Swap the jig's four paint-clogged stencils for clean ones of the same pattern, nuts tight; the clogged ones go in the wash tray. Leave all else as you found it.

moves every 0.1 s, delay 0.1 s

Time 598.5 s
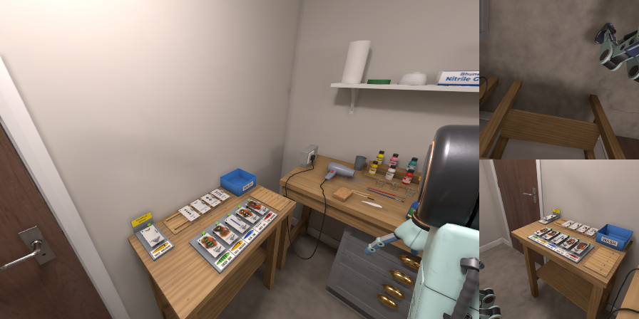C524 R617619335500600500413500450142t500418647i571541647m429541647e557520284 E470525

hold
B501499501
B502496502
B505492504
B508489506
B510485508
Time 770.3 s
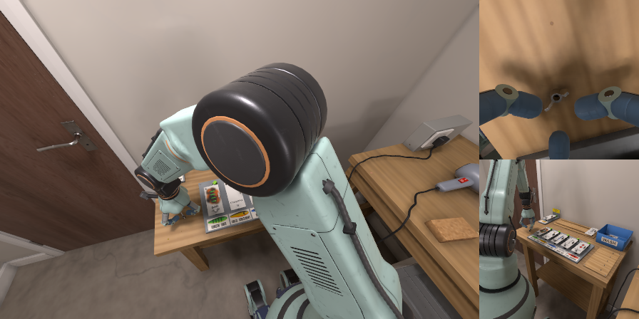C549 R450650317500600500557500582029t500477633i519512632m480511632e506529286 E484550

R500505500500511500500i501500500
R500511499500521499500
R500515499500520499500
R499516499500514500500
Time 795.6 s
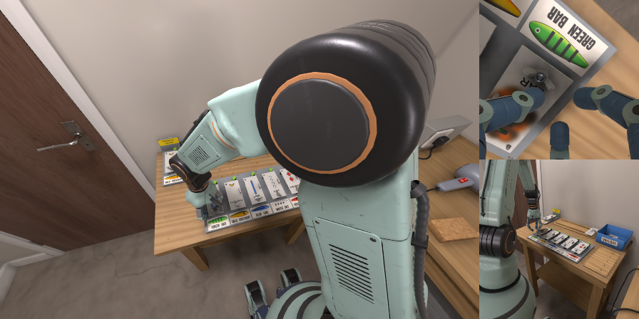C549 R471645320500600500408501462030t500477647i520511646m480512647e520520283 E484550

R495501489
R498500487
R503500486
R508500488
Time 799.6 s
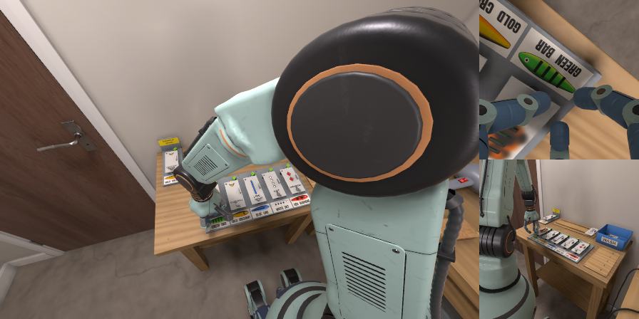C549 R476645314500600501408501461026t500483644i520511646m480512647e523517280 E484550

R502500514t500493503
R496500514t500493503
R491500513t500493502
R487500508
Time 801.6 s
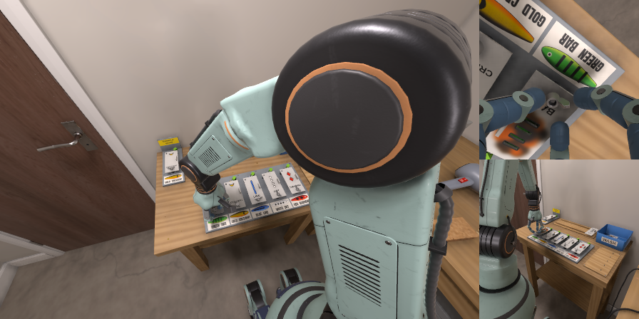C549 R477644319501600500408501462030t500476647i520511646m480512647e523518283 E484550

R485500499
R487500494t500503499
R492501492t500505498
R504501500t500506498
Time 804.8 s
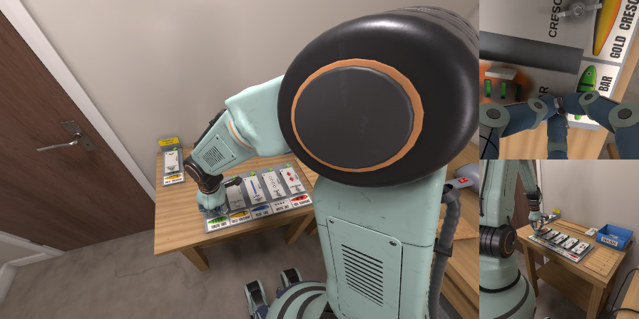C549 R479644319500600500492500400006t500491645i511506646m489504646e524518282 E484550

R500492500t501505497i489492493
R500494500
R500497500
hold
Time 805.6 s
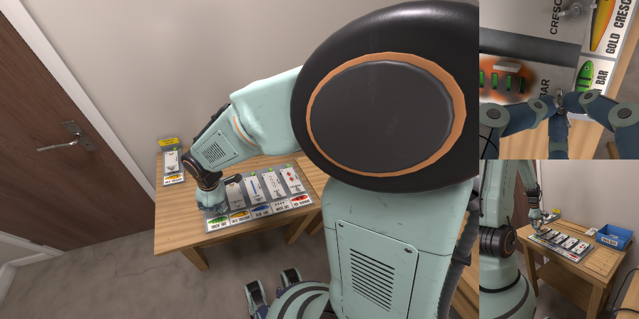C549 R478640319500600500492500400006t500490645i512506646m490505646e526516280 E484550

R464495497500513500500
R452500497500518500500
R448505497500522500500t501505498
R457517497499523500500t501505498
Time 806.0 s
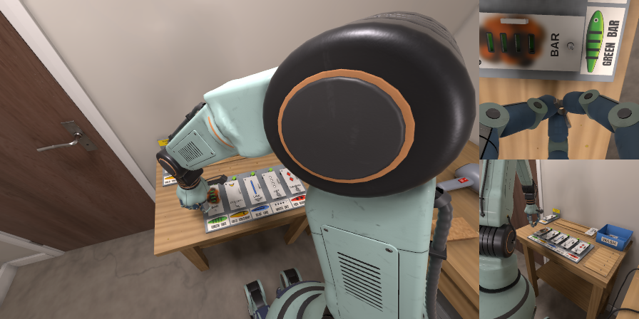C549 R464637318500600501475501403006t500490645i511506646m490505646e519519281 E484550

R468528498500524501500t501507497i486492491m509498496
R483531499500522501500t501508496i485491490m510498495
R495528499500518501500t502508496m511497495
R501521500500510501500t502508496i487492492
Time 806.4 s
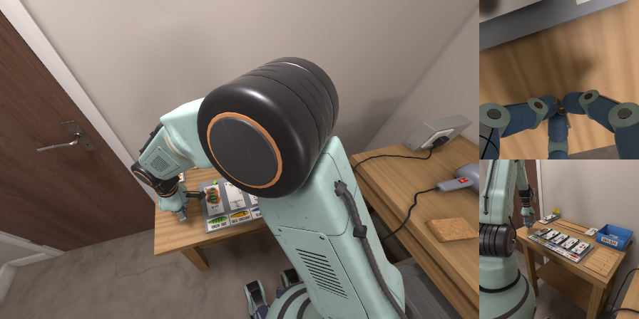C549 R450647317501600500444500417006t500491645i511506646m490505646e507528285 E484550

R501514500t501504498i491494495m507500498
R500507500t501504498
R500502500500500500500t501504498i489493493m507500497
Rt501505497
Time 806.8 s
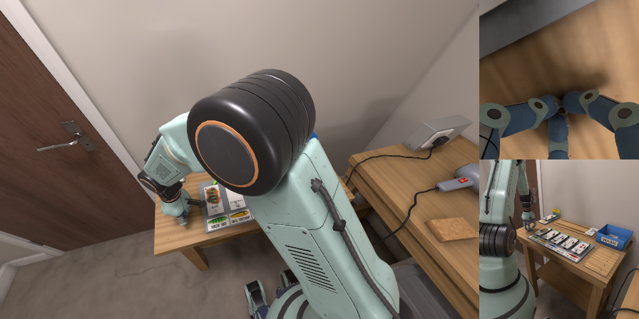C549 R450654317500600500436500423006t500491645i512506646m490505646e504530287 E484550

Rt501506497i487493493m509499496
R500500500t501505498i490494495m507499497
Rt500502499i496498498m502500499
R500499500t500499500i501500500m499501500
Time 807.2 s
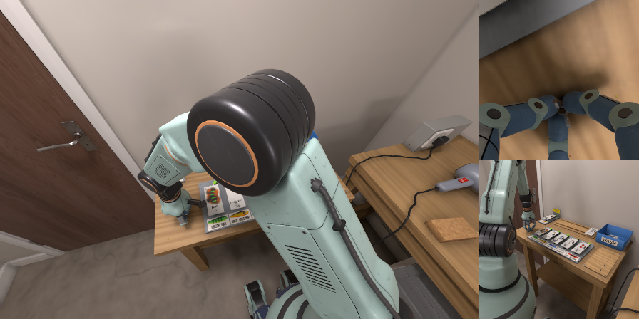C549 R450654317500600500436500423006t500491645i512506646m490505646e504530287 E484550

Rt500497500i503502500m497502500
R500498500t500495500i504502500m496503500
R500492500t500490500i506504499m493505500
R500484500500501500500t500492501i504503500
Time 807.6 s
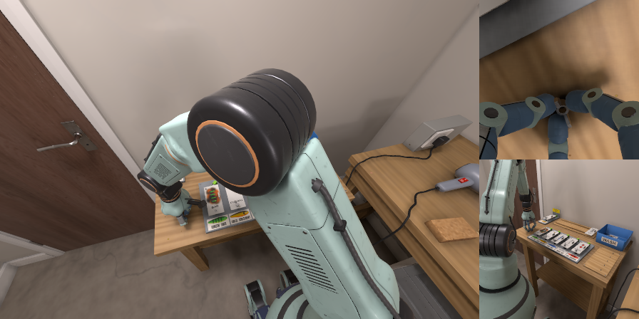C549 R450653317500600500436500423012t500488645i514508646m487506646e504530287 E484550

R502474501500504500500m496503501
R506467503500507500500
R520469511500513500500
R534477519500518500500
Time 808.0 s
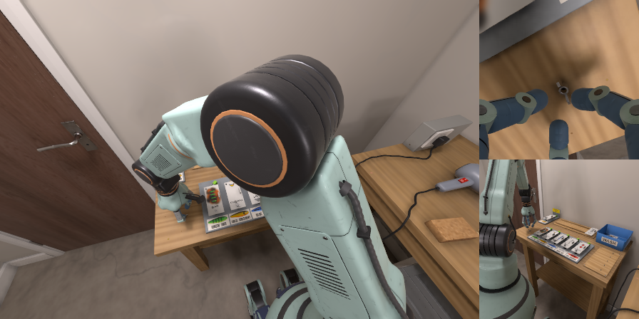C549 R451643317500600500432500427025t500480646i518510646m482510647e509525284 E484550

R544487524500520500500
R547496525500520499500
R544502524500521499500
R537506520500520499500
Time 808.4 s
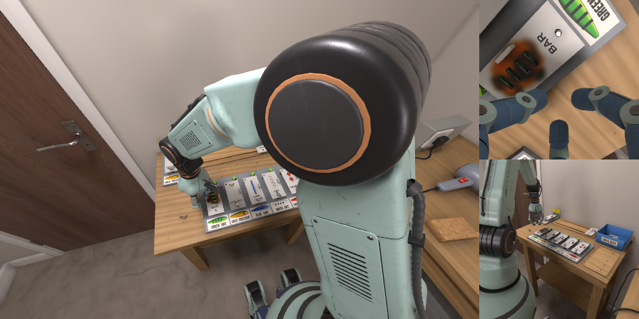C549 R468636327500600500414500449025t500480646i518510646m482510647e521520284 E484550

R525514513500516499500
R512520506500512500500
R503519502
R500513500500502499500
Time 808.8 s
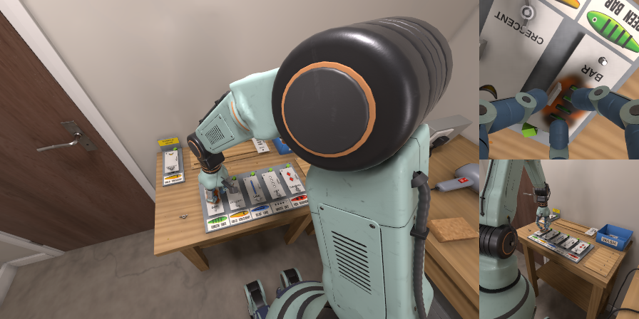C549 R480642333500600500404500472025t500480646i518510646m482510647e523520287 E484550

R500507499
hold
R500500500
hold
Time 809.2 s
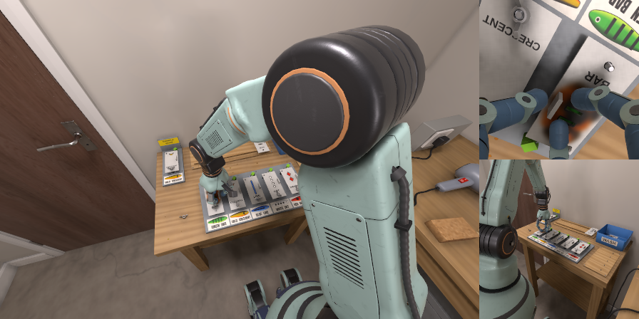C549 R480646333501600500404500474025t500480646i518510646m482510647e522522289 E484550

Rt500505500i496498500m505497500
hold
Rt500505500m505497500
Rt500505500i496498500m505497499
Rt500505500i496498500m505497499
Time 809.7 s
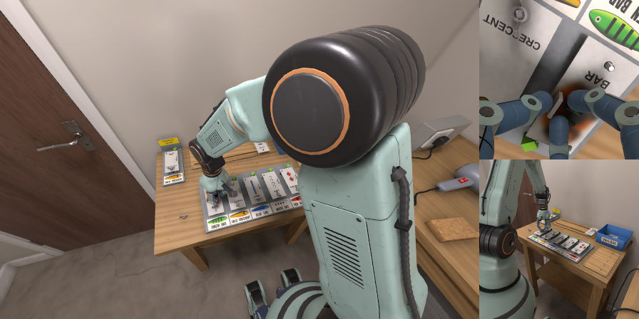C549 R480646333501600500404500474016t500485646i515509646m486508647e522522289 E484550

Rt500505500i496498500m505497500
Rt500503500i496497500m504498500
Rt500499500i496497500m500501500
Ri496497500m499500499
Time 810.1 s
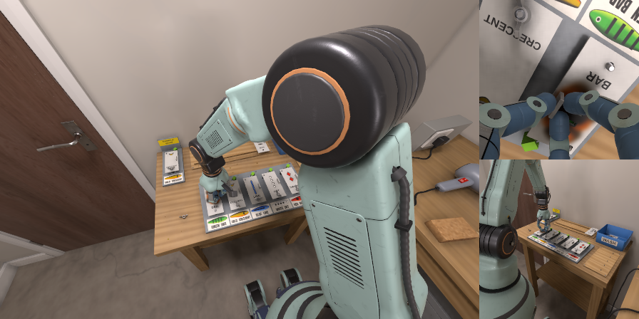C549 R480646333501600500404500474007t500488647i511506647m491506647e522522289 E484550

Ri495497500
Rt500504498i497498498m503497498
Rt500510496i493495495m510494496
Rt500515493i488492491m515491492
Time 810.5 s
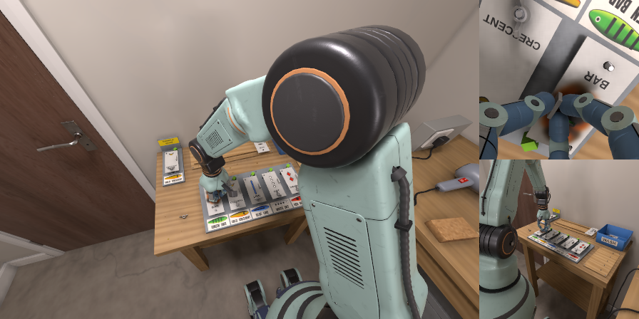C549 R480646333501600500404500474005t500487647i507505647m491505646e522522289 E484550

Rt500514493i487491490m515491491
Rt500514493
R500497500i487490491m512491492
R500494500i488490491
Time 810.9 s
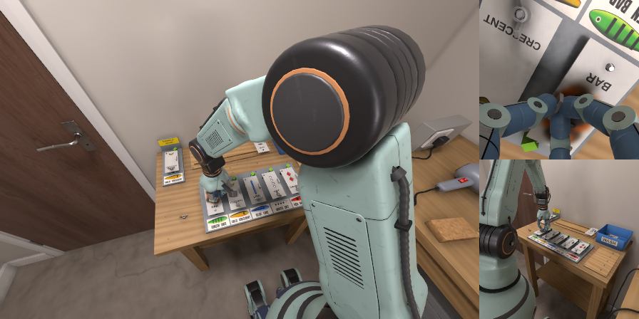C549 R480646333501600500404500474001t500490646i506504645m494505645e522522289 E484550

R500491500t500513493
R500488500
R500487500501500501500
R500488500m511490491
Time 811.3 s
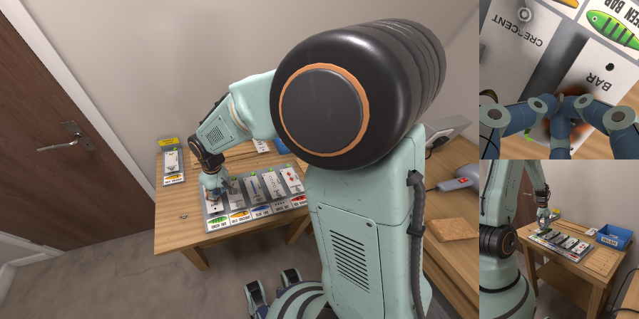C549 R480641333500600500404500474001t500490646i506504645m494505645e523520287 E484550

R500490500500500500500
R500492500
hold
R500499500
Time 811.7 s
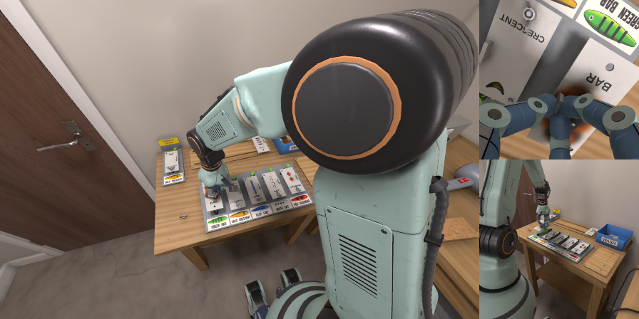C549 R480637333500600500404500474001t500490646i506504645m494504645e525519285 E484550

Ri489489491m510489492
hold
R500499500
R500492500
R501483502
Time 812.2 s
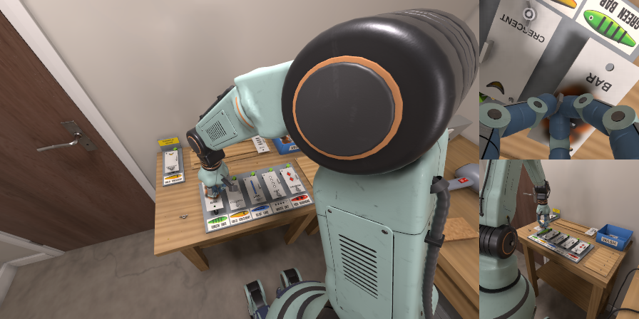C549 R480637333500600500404500474001t500489646i506504645m494504645e526518285 E484550

R508477509
R518475517
R529482528i490489492m510489492
R538491537
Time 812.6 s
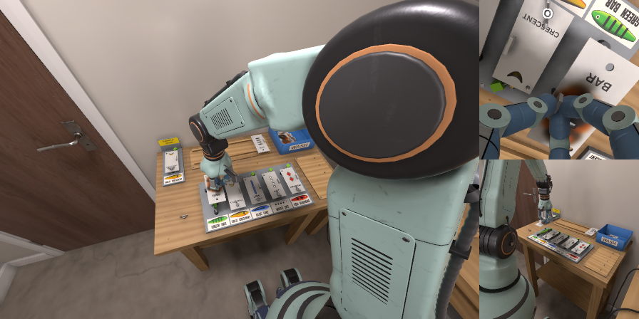C549 R484628337500600500404500474001t500489646i506504645m494504645e530516282 E484550

R543499541500500499500
R544501542
R543501542
R543502541500500498500
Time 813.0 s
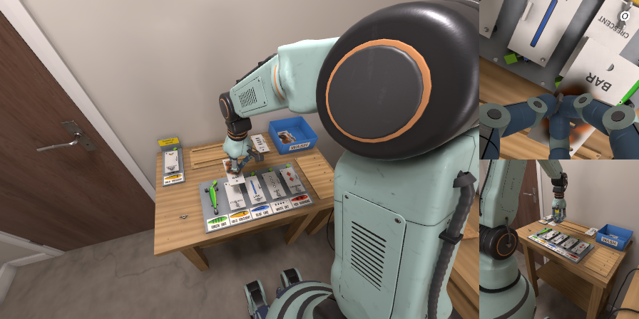C549 R501626353500600500404500473001t500489647i506504645m494504645e534518288 E484550

R543502541
R543502542
R542502541501501499500i491489492m509488492
R543502541501501498500
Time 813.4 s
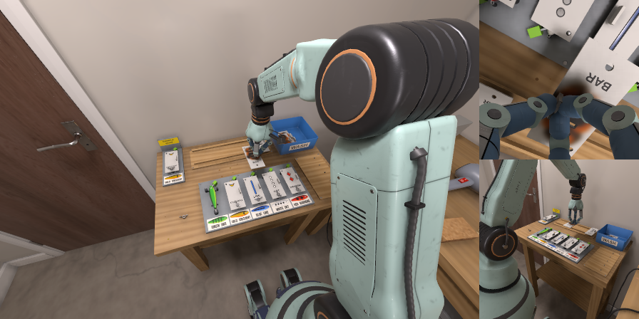C549 R520626371501600499404501473001t500489647i506504645m494504645e538523298 E484550

R542502541
R543502542
R543502541501500499500
R542502540
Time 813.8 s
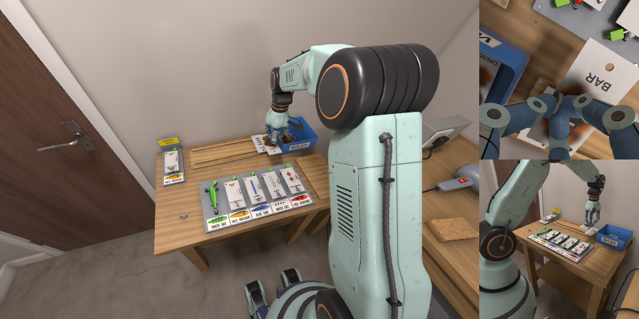C549 R538627390502600500403502474001t500489647i506504645m494504645e543532310 E484550

R539502538501500499500
R536502535501500498500
R532502530t501514492i492489493m508488493
R525502524501501499500
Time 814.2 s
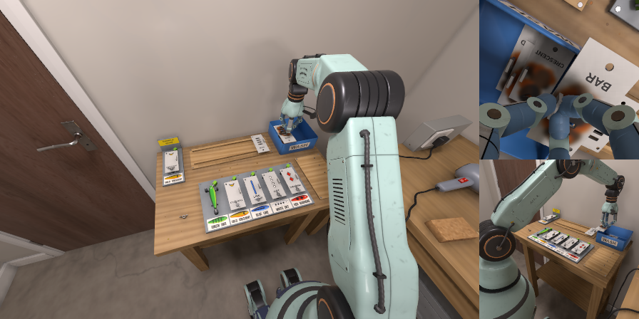C549 R556628406504600500404504474001t500489647i506504645m494504645e550545322 E484550

R516501516
R510500510
R505500505
hold
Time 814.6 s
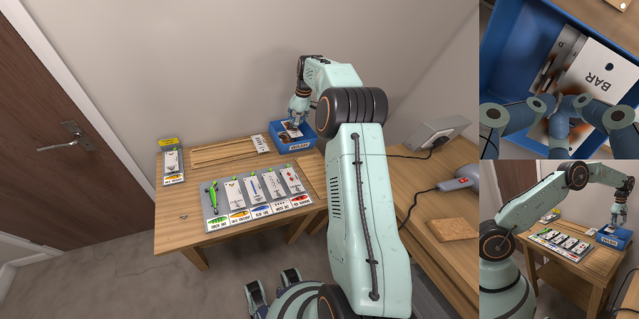C549 R564628414504600500403504475001t500489647i507503645m494503645e554554328 E484550

hold
R500499500
R499500501
R495504503
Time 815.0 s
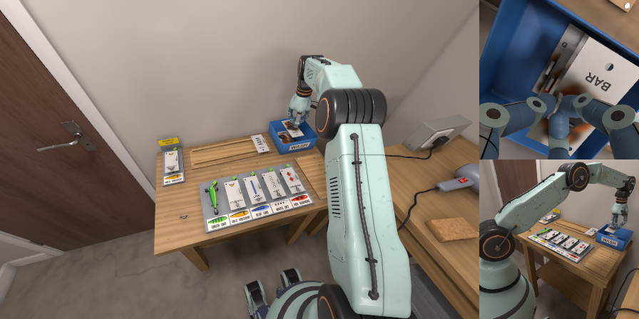C549 R564628414505600501403505475001t500489647i507503645m494503645e555555328 E484550

R490509506t501515492i493489494m507488493
R485516509
R484523510
R489529507
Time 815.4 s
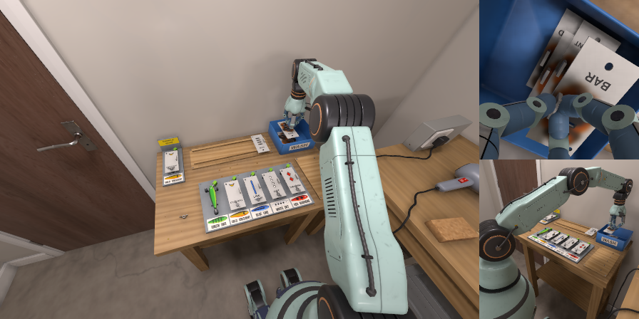C549 R560633417505600501403505475001t500489647i507503646m494503645e553559330 E484550

R495532503
R499530500
R500524500
R500518500
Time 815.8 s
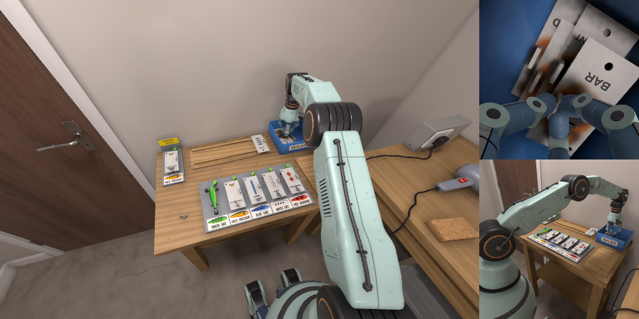C549 R558646419505600500403505475001t500489647i507503646m494503645e552566333 E484550

R500511500
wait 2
Rt501508496i496495497m504494497
Rt500501500i500499500m501500500
R500501500t500498500i502501500m498501500
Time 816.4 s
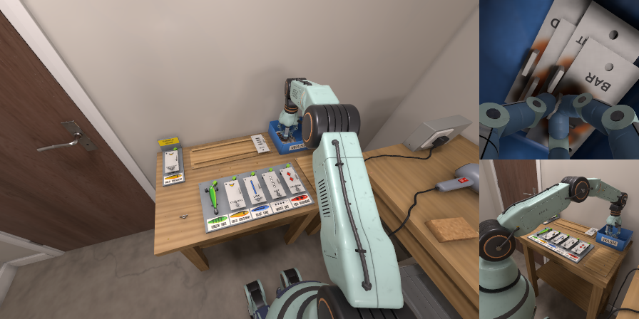C549 R558650419505600501403505475002t500488647i507503646m494503645e552567334 E484550

R500500500t500496500i504502500m496502500
R500493500t500494499i508504500m493504500
R500484500t500494499i509505500m491505501
R501471500t500498500i506504501m494503501
R499462500i502502501m497502501
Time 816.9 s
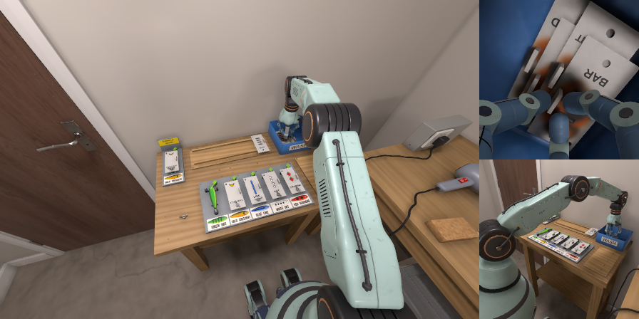C549 R557647419505600501403505475015t500482646i513507646m488507645e552566333 E484550

R489459497500499501500
R477463493
R462478489499500501500
R451494486499500502500
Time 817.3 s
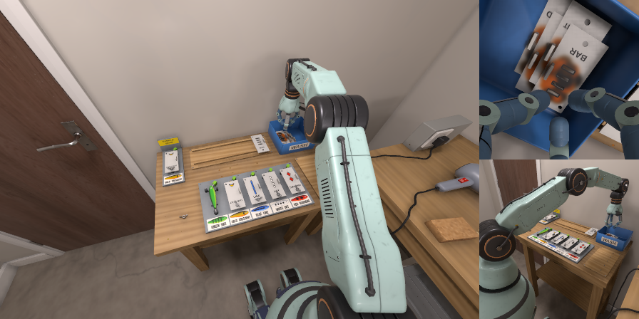C549 R553630417504600501404504474019t500482647i515509647m485509646e550559330 E484550

R450505485499499502500
R457510487
R472518492500500502500
R486524496
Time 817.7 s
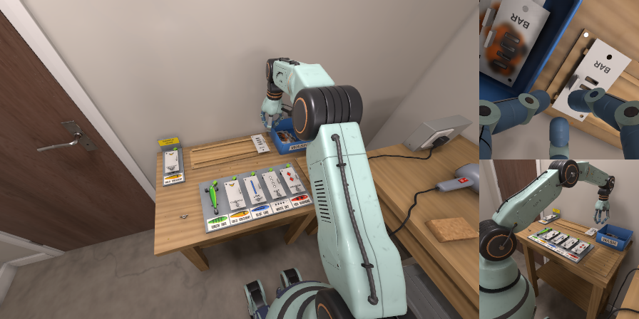C549 R533631411502600500404502473019t500482647i515509647m485509646e541553326 E484550

R495521498
R499514499
R500507500
hold
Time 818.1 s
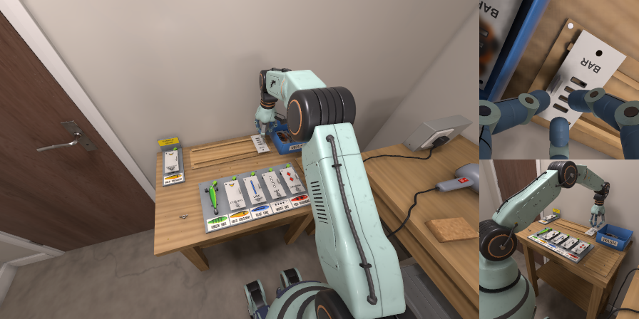C549 R528639410500600500404500474019t500482647i515509647m485509646e539554327 E484550

hold
hold
R501505500
R501511499
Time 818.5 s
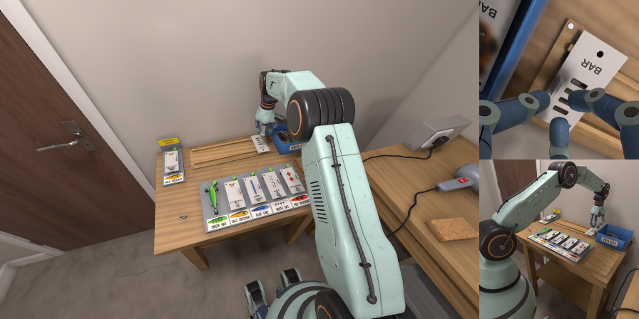C549 R528640410500600500404500474019t500482647i515509647m485509646e539554327 E484550

R500515499
R500515500
R500513500
R500510500
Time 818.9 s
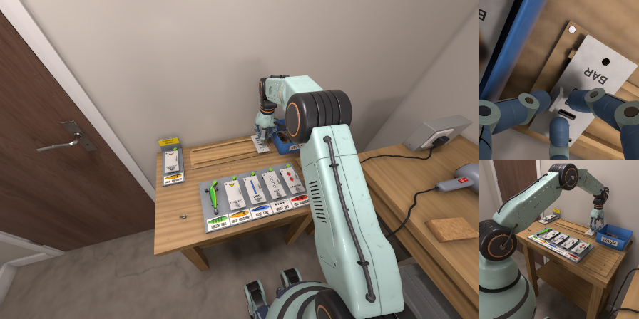C549 R529646410500600500404500474019t500482647i515509647m485509646e539556328 E484550

hold
hold
R501501501499499501500
hold
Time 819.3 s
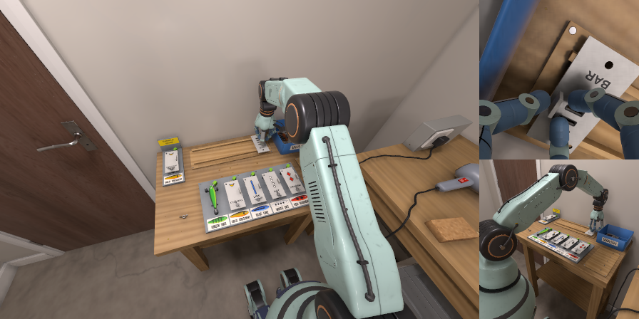C549 R529648410500600500404500473019t500482647i515509647m485509646e539557328 E484550

R500500500500500500500
hold
hold
Rt500505500i496497500m504498500
hold
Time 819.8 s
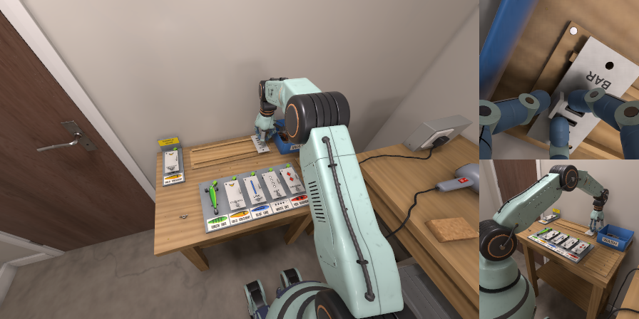C549 R529648410500600500404500473019t500482647i515509647m485509646e539557329 E484550

Rt500505500i495497500m504498500
Rt500505500i495497500m504497500
Rt500505500i495497500m504497500
Rt500501499i499499499m504497500
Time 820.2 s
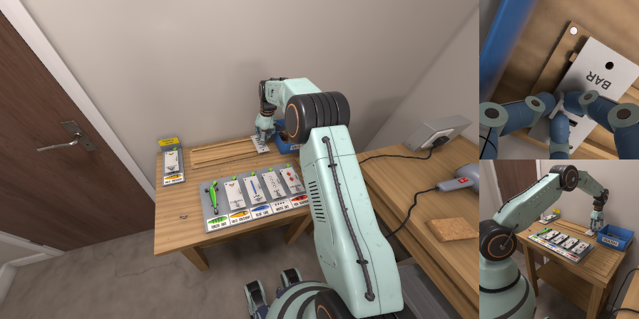C549 R529648410500600500404500473009t500488647i511506647m489507646e539557329 E484550

Rt500500499i500500499m505497500
Rm505497499
Rt500502499i499499499m502499499
Rt500507497i492495496m506496496
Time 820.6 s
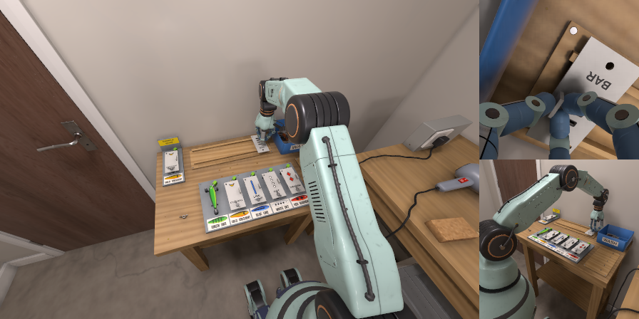C549 R529648410500600500404500473006t500487647i510506647m493505647e539557329 E484550

Rt500512494i487492492m511492492
Rt500515492i484490490m514490489
Rt500514493i487491491
R500498500m513490490
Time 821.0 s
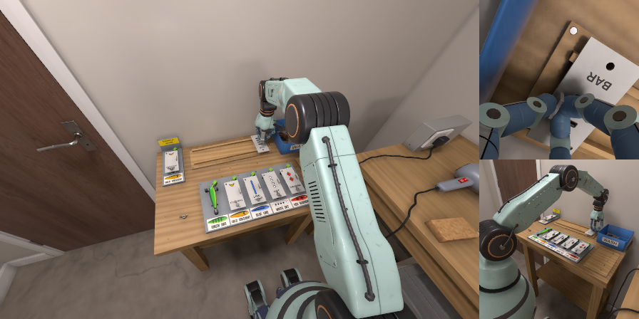C549 R529648410500600500404500473001t500489646i506505645m494504646e539557329 E484550

R500495500
R500492500
R500489500
R500488500
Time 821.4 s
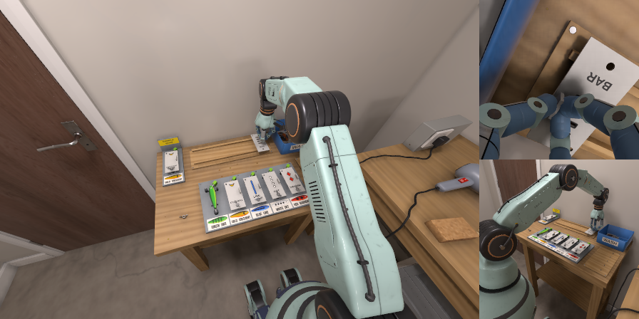C549 R529646410500600500404500473001t500490646i506504645m495504646e539556328 E484550

R500489500
R500491500t500513493i488491492m512489491
R500493500
hold
